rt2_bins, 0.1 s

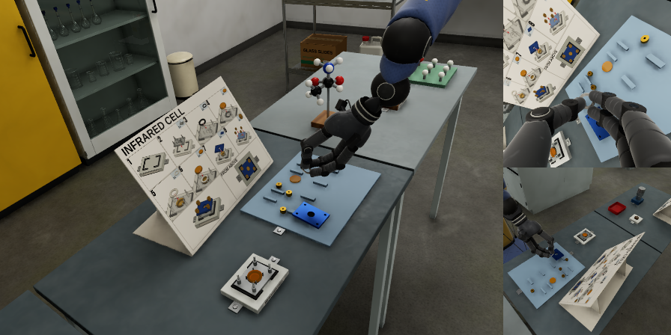R 813 -36 116, 61 16 -78, -60 -56 -58, 3, tips 0 -14 178, 15 12 179, -15 12 179. Camera 491 718 684, 46 -69 -57, -86 -49 -10

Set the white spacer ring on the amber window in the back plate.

0 128 151 128 140 131 121 255 128 128 128 128 128 128 128 128 128
